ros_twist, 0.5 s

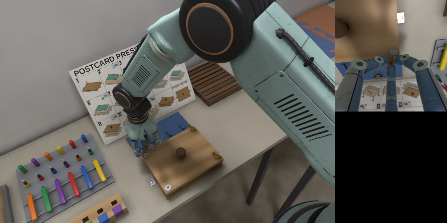R 470 256 877, 0 0 -100, 50 86 1, 12, tips 0 -15 147, 11 6 146, -11 7 146. Base. Camera 0 334 1559, 63 -22 -75, -42 -90 -8

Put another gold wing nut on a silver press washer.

twist: {linear: {x: -0.223, y: -0.012, z: 0.004}, angular: {x: 0.00, y: -0.01, z: 1.58}}
gripper: {position: 0.000}
thumb: {thumb_x: 0.000, thumb_y: 0.000, thumb_z: 0.000}
index: {index_x: 0.000, index_y: 0.000, index_z: 0.000}
middle: {middle_x: -0.003, middle_y: -0.003, middle_z: 0.001}
cmd_vel: {linear: {x: 0.000, y: 0.000}, angular: {z: 0.000}}
